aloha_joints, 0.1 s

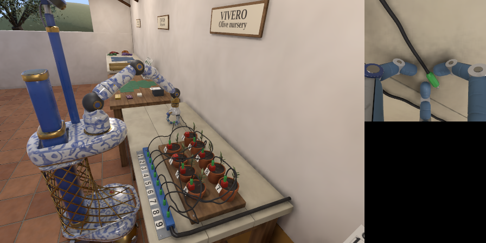R joints -20 56 -19 80 21 48 -97, 604 75 -1, -1 -1 -100, -2 100 -1, 30, tips 0 -23 132, 20 12 132, -19 11 132. Torso joints 525. Base. Camera 43 -1114 680, 42 79 -45, 89 -45 3
[-0.345, 0.979, -0.327, 1.396, 0.361, 0.834, -1.685, 0.21, 0.000, -0.023, 0.132, 0.020, 0.012, 0.132, -0.019, 0.011, 0.132, 0.525, 0.000, 0.000, 0.000]

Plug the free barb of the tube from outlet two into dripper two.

[-0.343, 0.988, -0.325, 1.393, 0.361, 0.831, -1.685, 0.17, 0.000, -0.019, 0.132, 0.016, 0.010, 0.132, -0.015, 0.009, 0.132, 0.524, 0.000, 0.000, 0.000]
